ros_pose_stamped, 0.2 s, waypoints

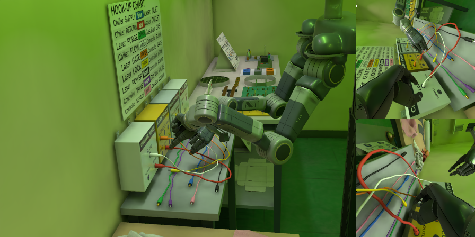R 555 136 83, 70 5 -71, -3 100 3, 8, tips 15 30 124, 15 63 125, 7 43 74, -10 40 66, -21 39 59. L 569 366 219, 71 0 -71, 0 100 0, 11, tips 15 -29 124, 15 -66 125, 6 -44 74, -10 -40 66, -22 -39 59. Base. Camera 266 1499 730, 23 -91 -34, -97 -21 -8
right_pose: {position: {x: 0.5548, y: 0.1365, z: 0.0832}, orientation: {x: -0.010, y: 0.925, z: 0.021, w: 0.380}}
right_gripper: {position: 0.0076}
right_thumb: {thumb_x: 0.0149, thumb_y: 0.0305, thumb_z: 0.1245}
right_index: {index_x: 0.0152, index_y: 0.0628, index_z: 0.1253}
right_middle: {middle_x: 0.0066, middle_y: 0.0433, middle_z: 0.0740}
right_ring: {ring_x: -0.0100, ring_y: 0.0405, ring_z: 0.0657}
right_little: {little_x: -0.0214, little_y: 0.0388, little_z: 0.0594}
left_pose: {position: {x: 0.5689, y: 0.3659, z: 0.2190}, orientation: {x: 0.000, y: 0.924, z: 0.002, w: 0.381}}
left_gripper: {position: 0.0106}
left_thumb: {thumb_x: 0.0153, thumb_y: -0.0290, thumb_z: 0.1241}
left_index: {index_x: 0.0150, index_y: -0.0655, index_z: 0.1253}
left_middle: {middle_x: 0.0062, middle_y: -0.0437, middle_z: 0.0744}
left_ring: {ring_x: -0.0096, ring_y: -0.0401, ring_z: 0.0656}
left_little: {little_x: -0.0216, little_y: -0.0390, little_z: 0.0591}
base: {forward: 0.0000, left: 0.0000, turn_left: 0.000}

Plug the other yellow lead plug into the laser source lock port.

right_pose: {position: {x: 0.5652, y: 0.1550, z: 0.0641}, orientation: {x: -0.026, y: 0.924, z: 0.028, w: 0.379}}
right_gripper: {position: 0.0082}
right_thumb: {thumb_x: 0.0150, thumb_y: 0.0302, thumb_z: 0.1245}
right_index: {index_x: 0.0148, index_y: 0.0634, index_z: 0.1253}
right_middle: {middle_x: 0.0065, middle_y: 0.0432, middle_z: 0.0737}
right_ring: {ring_x: -0.0102, ring_y: 0.0403, ring_z: 0.0653}
right_little: {little_x: -0.0208, little_y: 0.0388, little_z: 0.0591}
left_pose: {position: {x: 0.5690, y: 0.3659, z: 0.2190}, orientation: {x: 0.000, y: 0.924, z: 0.002, w: 0.381}}
left_gripper: {position: 0.0108}
left_thumb: {thumb_x: 0.0152, thumb_y: -0.0291, thumb_z: 0.1241}
left_index: {index_x: 0.0154, index_y: -0.0657, index_z: 0.1253}
left_middle: {middle_x: 0.0061, middle_y: -0.0437, middle_z: 0.0736}
left_ring: {ring_x: -0.0096, ring_y: -0.0400, ring_z: 0.0656}
left_little: {little_x: -0.0214, little_y: -0.0390, little_z: 0.0591}
base: {forward: -0.0001, left: 0.0000, turn_left: 0.000}
